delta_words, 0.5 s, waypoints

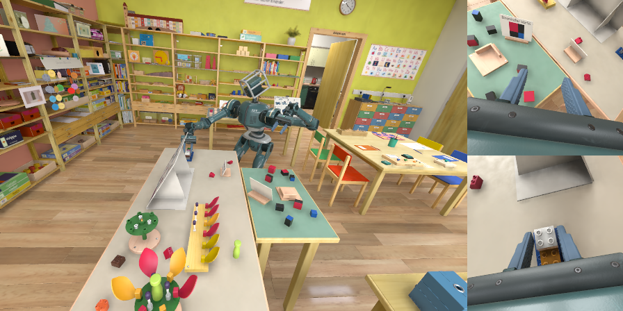R -286 629 1305, 6 70 -71, -100 0 -8, 39. L 324 392 1236, -52 67 -54, -71 1 70, 56. Base. Camera 695, 4 44 90, 100 -9 0

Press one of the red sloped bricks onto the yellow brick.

R up 3 tipaway 0 open 5 L right 0 B500500500
